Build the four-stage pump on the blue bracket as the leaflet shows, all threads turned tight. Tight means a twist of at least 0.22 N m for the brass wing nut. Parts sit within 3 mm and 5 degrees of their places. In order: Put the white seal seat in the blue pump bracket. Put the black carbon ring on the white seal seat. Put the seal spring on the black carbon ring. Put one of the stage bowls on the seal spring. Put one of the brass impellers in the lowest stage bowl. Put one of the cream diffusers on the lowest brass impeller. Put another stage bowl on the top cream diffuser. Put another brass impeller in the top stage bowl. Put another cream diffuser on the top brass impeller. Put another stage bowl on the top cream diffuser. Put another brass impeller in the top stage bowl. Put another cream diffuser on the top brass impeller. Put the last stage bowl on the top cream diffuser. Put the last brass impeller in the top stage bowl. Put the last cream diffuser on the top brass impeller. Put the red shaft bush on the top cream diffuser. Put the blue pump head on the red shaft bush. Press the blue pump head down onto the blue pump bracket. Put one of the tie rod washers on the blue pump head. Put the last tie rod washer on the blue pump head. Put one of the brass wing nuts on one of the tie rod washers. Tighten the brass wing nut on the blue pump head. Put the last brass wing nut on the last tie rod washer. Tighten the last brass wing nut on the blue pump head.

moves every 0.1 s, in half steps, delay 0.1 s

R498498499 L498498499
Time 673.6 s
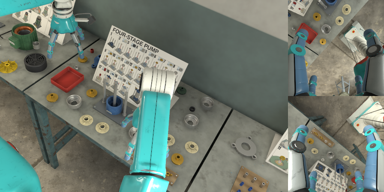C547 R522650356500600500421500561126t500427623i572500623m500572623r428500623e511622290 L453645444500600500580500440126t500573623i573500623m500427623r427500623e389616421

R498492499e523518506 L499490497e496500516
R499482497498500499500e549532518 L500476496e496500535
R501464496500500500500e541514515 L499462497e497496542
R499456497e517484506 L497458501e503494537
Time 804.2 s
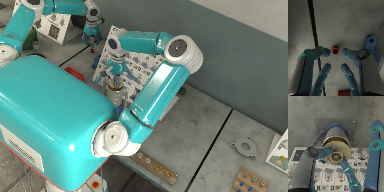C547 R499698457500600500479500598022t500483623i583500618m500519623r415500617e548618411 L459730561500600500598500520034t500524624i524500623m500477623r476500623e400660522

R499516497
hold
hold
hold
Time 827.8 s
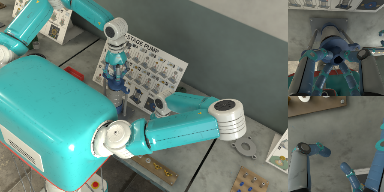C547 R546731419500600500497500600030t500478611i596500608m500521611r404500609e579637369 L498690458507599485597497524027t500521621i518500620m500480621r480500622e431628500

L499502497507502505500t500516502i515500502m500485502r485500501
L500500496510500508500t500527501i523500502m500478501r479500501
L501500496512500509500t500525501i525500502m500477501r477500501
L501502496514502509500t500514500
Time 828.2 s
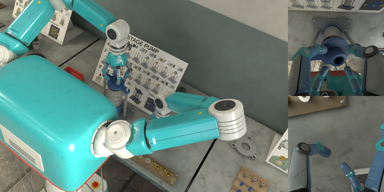C547 R546731419500600500497500600030t500478611i596500608m500521611r404500609e579637369 L498691457503599490597500523065t500542623i536500623m500463623r463500623e434628498

L501502496517502511500t500504500m500491500
L500502494517502511500
L500502494517502511500t500499500m500498500
L501502496517502511500
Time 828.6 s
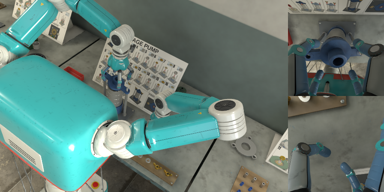C547 R546731419500600500497500600030t500478611i596500608m500521611r404500609e579637369 L498692457495600502598505522086t500550623i549500624m500451623r451500623e439626492

L501504496517502513500
L502502494516502510500
L501502496516502510500
L501500498512502507500
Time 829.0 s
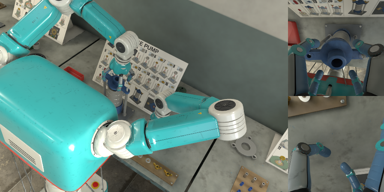C547 R546731419500600500497500600030t500478611i596500608m500521611r404500609e579637369 L499693456487598514597510521086t500550623i549500624m500451623r450500623e444624485

L500500496509500505500
L499500497505500504500
hold
hold
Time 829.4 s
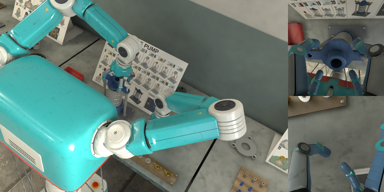C547 R546731419500600500497500600030t500478611i596500608m500521611r404500609e579637369 L499693456483597519597513521086t500550623i549500624m500451623r450500623e447624481

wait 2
L498508499
L497520501
L497522503
L497516503t500495500i496500500m500504500r504500500
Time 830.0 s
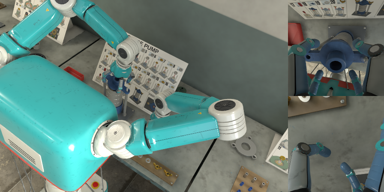C547 R546731419500600500497500600030t500478611i596500608m500521611r404500609e579637369 L498696457483597519597513521086t500550623i549500624m500451623r450500623e448626482

L498508499t500488500i489500500m500512500r512500500
L498502499t500488500i489500500
Lt500497500i495500500m500505500r505500500
Lt500488497i482500496m500517496r517500496
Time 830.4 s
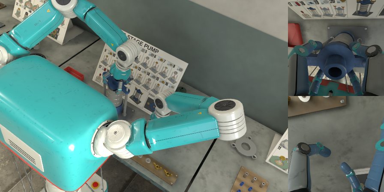C547 R546731419500600500497500600030t500478611i596500608m500521611r404500609e579637369 L498698457483597519597513521069t500541623i542500624m500459623r458500623e448626483

Lt500477493i467500489m500532489r532500489
Lt500471490i460500483m500540483r540500483
hold
Lm500537484r538500484
Lt500474491i464500485m500536485r536500485
L498494499497500497500m500535486r536500486
L498492499492500493500
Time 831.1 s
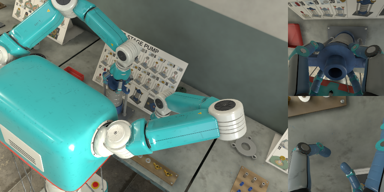C547 R546731419500600500497500600030t500478611i596500608m500521611r404500609e579637369 L498698457483597519597513521065t500540623i539500623m500461623r460500623e448626483

L498488499489500490500i465500486r535500486
L497486501487500489500
L497484501487500489500t500475492i466501487m500534487
L497484501487500489500r536501486
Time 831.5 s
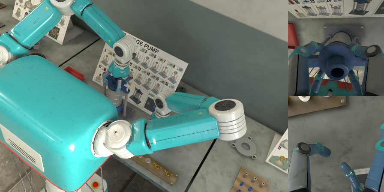C547 R546731419500600500497500600030t500478611i596500608m500521611r404500609e579637369 L498698457489599512598508520065t500540623i538500622m500461623r460500623e445627487

L498484499487502489500t500474491r537501485
L498484499488502491500i467501488r538501485
L498486499492502493500
Lt500473491i467501488m499534487r539501484
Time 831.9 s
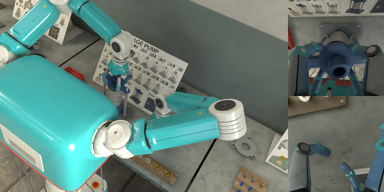C547 R546731419500600500497500600030t500478611i596500608m500521611r404500609e579637369 L498697458494600505598505519065t500540623i538500622m500462623r459500624e441627491

Li467501487m499535486r539501483
Li467501487m499535486r539501483
Lt500479494i474501492m499527491r531501489
L498494499500500500500t500493499i491500499m500510499r510500499
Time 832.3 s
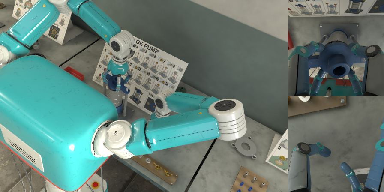C547 R546731419500600500497500600030t500478611i596500608m500521611r404500609e579637369 L498697458495600504598504519065t500539623i537500622m500461623r464500622e441627492

R498496499t500497500m500503500 L497502497t500503501i501500500m500499500r495500501
R488484509501500503500 L499504497503500503500t500508502i502500500m500498500r493500501
R476470519502500505500e491480514 L499506497501500503500t500509502i503500500m500497500r491500501
R466458530504500506500 Lt500510501i504500500m500496500r492500501
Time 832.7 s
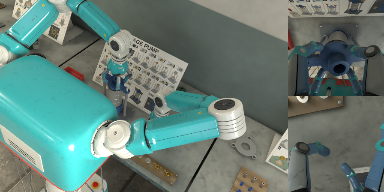C547 R544729420499600501497499600034t500476611i596500608m500524611r404500609e579636369 L498696457496600506598503519064t500537622i540500623m500460623r459500623e440626492

R457450535505500508500 L498506499t500514501i509500500m500492500r493500500
R454448538505500508500 Lt500510500
R452448538505500508500 L498490499t500503500i505500500
R449448539507500509500 L498466499t500499500
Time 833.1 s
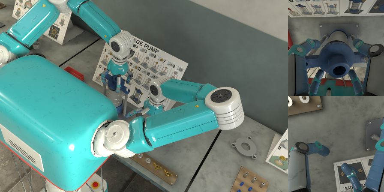C547 R535719428493600504498495600035t500475611i596500608m500524611r404500609e576631374 L498697457495600505598504519085t500551623i548500623m500453623r452500624e441627492

R449448539507500511500 L495440502
R451448540507500511500e480476525 L478428513498500499500e463466503
R451448540507500509500 L460432528t500499500
R451448540505500508500 L437456545499500497500
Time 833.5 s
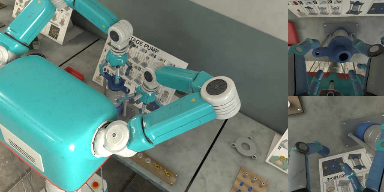C547 R525708437486599509498491600036t500475611i596500608m500524611r404500609e572626379 L495685460495600504598504519084t500549623i548500623m500452623r451500623e437622491

R452450538505500508500 L422484556499500497500
R458458534505500508500 L415498563
R464466529505500508500 L415502563498500499500
R470476523 L418506561
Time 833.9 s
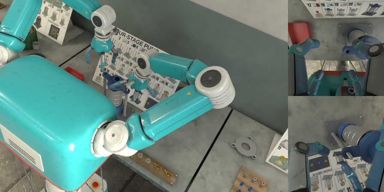C547 R514698446480597513499486599036t500475611i596500608m500524611r404500609e568622386 L476682474497600503598502519084t500549623i548500623m500452623r451500623e413621503

R476484519501500503500 L418510561
R485490512 L417516563498498499500e399520525
Re495494502 L421520565
R499498497502500501500 L422524563
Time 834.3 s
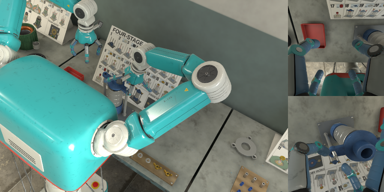C547 R511696449478597514499486599036t500475611i596500608m500524611r404500609e566621388 L459686487498600502598501520084t500549623i548500623m500452623r451500623e392625509

L422524563501500498500
L421526565499500497500
L423524563
L427522559
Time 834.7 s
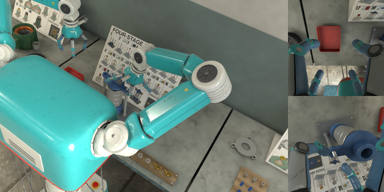C547 R511696449478597514499485599036t500475611i596500608m500524611r404500609e566621388 L444691499500600501598500520084t500549623i548500623m500452623r451500623e376631511

L436520551500500500500
L448516543498500499500
L463510531
L479504516
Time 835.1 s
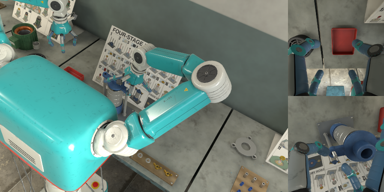C547 R511696449478597514499485599036t500475611i596500608m500524611r404500609e566621388 L431696511500600500598500520084t500549623i548500623m500452623r451500623e359638507

hold
hold
hold
hold
R499514497
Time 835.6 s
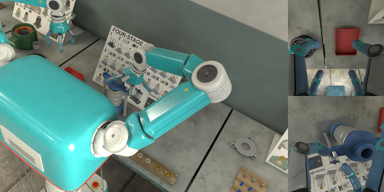C547 R511696449478597514499485599036t500475611i596500608m500524611r404500609e566621388 L430696511500600500598500520084t500549623i548500623m500452623r451500623e358639507

R498532499
R500540500
R500538500
R499528497
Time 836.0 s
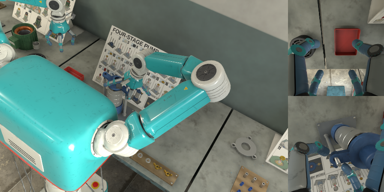C547 R511703449478597514499485599036t500475611i596500608m500524611r404500609e567623391 L430696511500600500598500520084t500549623i548500623m500452623r451500623e358639507

R498518499
R498510499
R498504499
hold
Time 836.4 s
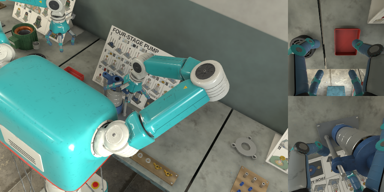C547 R511707449478597514499485599036t500475611i596500608m500524611r404500609e567624393 L430696511500600500598500520084t500549623i548500623m500452623r451500623e358639507

hold
Rt500505500m500495500
Rt500512500m500488500
Rt500505498i499500501m500493497
Rt500501500i500500501m500497500
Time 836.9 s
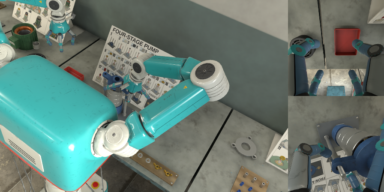C547 R511707449478597514499485599022t500483611i596500608m500518612r404500609e567624393 L430696511500600500598500520084t500549623i548500623m500452623r451500623e358639507

Rt500502500m500496500
Rt500502501
Rt500504500
Rt500503498m500494497
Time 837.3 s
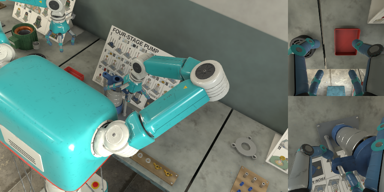C547 R511707449478597514499485599015t500485611i595500610m500514611r404500609e567624393 L430696511500600500598500520084t500549623i548500623m500452623r451500623e358639507

Rt500509494i499500501m500486490r503500502
Rt500511492i496500503m500482486r506500505
R499498497t500499502i502500498m500502501r499500499
Rt500498504
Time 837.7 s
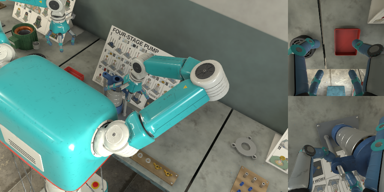C547 R511707449478597514499485599008t500489608i592500612m500510610r407500612e567624393 L430696511500600500598500520084t500549623i548500623m500452623r451500623e358639507

Rt500497504m500503502
Rm500502501
R498494499t500500499
R498490499m500499500
R500488500e496492494
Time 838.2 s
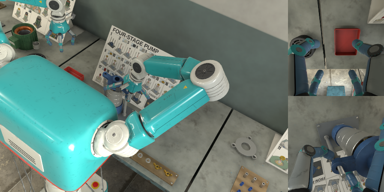C547 R511707449478597514499485599014t500487612i596500609m500514612r404500609e567624393 L430696511500600500598500520084t500549623i548500623m500452623r451500623e358639507

R501488498m500499499 Le501494496
R499488497
R498488499m500498498
R498486499t500502499m500496497
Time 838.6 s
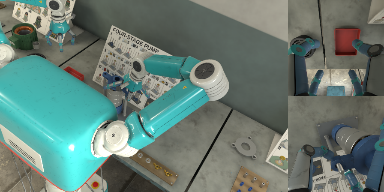C547 R511706449478597514499485599016t500486612i596500609m500515613r404500609e566623392 L430696511500600500598500520084t500549623i548500623m500452623r451500623e358638506

R498486499m500495496
R498486499m500494495
R498486499t500503498m500494493
R498486499m500493493
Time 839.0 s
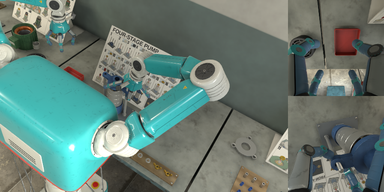C547 R511705449478597514499486599018t500485612i596500609m500517615r404500609e566623392 L430696511500600500598500520084t500549623i548500623m500452623r451500623e358638506

Rt500504498m500492492
Rt500505497m500490491
Rm500490491
Rt500507495m500489492
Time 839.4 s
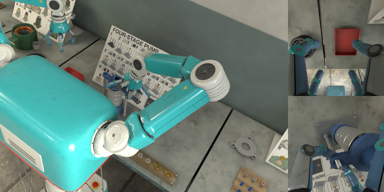C547 R511704449478596515500485599020t500484614i596500609m500517613r404500609e566623392 L430696511500600500598500520084t500549623i548500623m500452623r451500623e358638506

R498502495m500493495
R498508495t500508494i497500503m500491495r503500503
R498512495t500511492i495500504m500487492r505500504
R498512495t500513491i495500504m500482489r505500504
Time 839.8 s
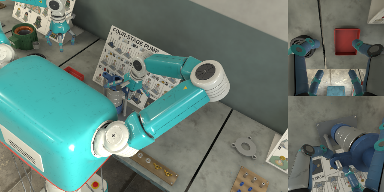C547 R511705449478596515500484599019t500484613i595500610m500517611r405500610e566623392 L430696511500600500598500520084t500549623i548500623m500452623r451500623e358638506

Rt500514490i495500504m500480487r505500504
Rt500516489i495500504m500478485r505500504
Rt500516488i495500504m500477484r505500504
Ri494500504r506500504
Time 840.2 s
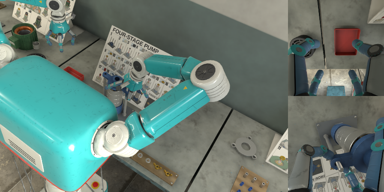C547 R511705449478596515500484599018t500486611i589500615m500517610r411500615e566623392 L430696511500600500598500520084t500549623i548500623m500452623r451500623e358638507

Ri495500503
hold
Ri496500502r503500502
Ri495500503r504500502
hold
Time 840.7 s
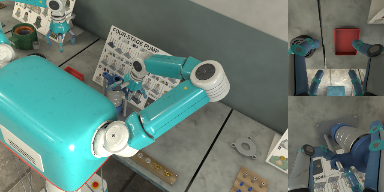C547 R511705449478596515500484599018t500486611i582500619m500517610r417500619e566623392 L430696511500600500598500520084t500549623i548500623m500452623r451500623e358638506

hold
R497510497499490504500t500517488m500475482r502500501
R497512497500484506500t500517487i498500501m500474481r503500501
R498514495500488504500m500475482
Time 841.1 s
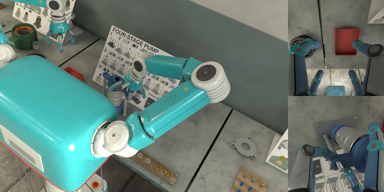C547 R511706449476596515496484599016t500486611i580500620m500516609r421500620e567624392 L430696511500600500598500520084t500549623i548500623m500452623r451500623e358638506

R494510493m500477483
R495504496t500514489i499500501m500479482r502500501
Ri499500501
Ri499500500
Ri502500499
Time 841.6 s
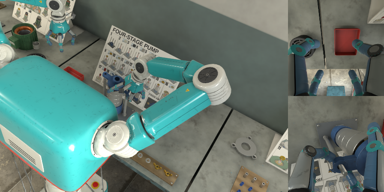C547 R511707449474596514493484598008t500490609i578500621m500511609r425500622e569627392 L430696511500600500598500520084t500549623i548500623m500452623r451500623e358638506

hold
Ri500500499
R494504498i501500499
R492502497
R490498498i497500501
R490494498
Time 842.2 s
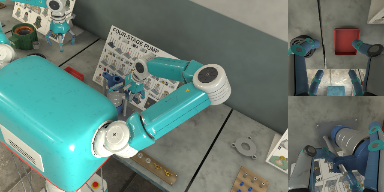C547 R511707449474596514493484598008t500490609i581500620m500511609r425500622e569627392 L430696511500600500598500520084t500549623i548500623m500452623r451500623e358638506

R490490498
R490486498
R490484498i498500501m500479480
R491482497t500516486m500477478
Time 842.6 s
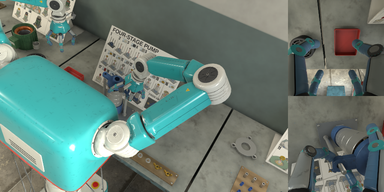C547 R511707449474596513493485599007t500490611i577500621m500510611r425500622e569626392 L431696511500600500598500520084t500549623i548500623m500452623r451500623e358638506

R491480497
R491478497t500517485m500477478
R490476498
Rt500518484m500476476
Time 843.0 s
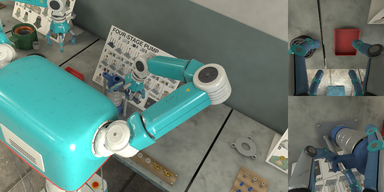C547 R511706449474596513493485599007t500490612i575500622m500510612r425500622e569626392 L431696511500600500598500520084t500549623i548500623m500452623r451500623e358638506

hold
Rt500519483m500475475
R488478498
R490478498
R492476499t500520481m500474473
R494474498
R494470498
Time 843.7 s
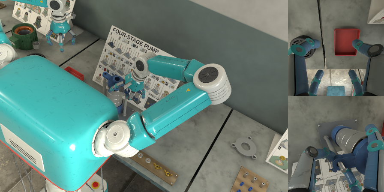C547 R511706449474596512493486599006t500491614i575500622m500510613r425500622e569626392 L431696511500600500598500520084t500549623i548500623m500452623r451500623e358638506

R496468499t500521481m500473472
R496466499e497484486
R496464500t500521479m500471470
R496464500t500522478m500470469
